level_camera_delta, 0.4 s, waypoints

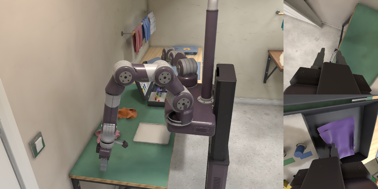R 137 1007 1934, 8 94 33, 20 -34 92, 8. L -237 882 936, -22 97 -5, 5 7 100, 40. Base. Camera 1040, -3 47 88, 100 6 0

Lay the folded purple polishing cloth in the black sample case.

R500500500500500500515 L500500500
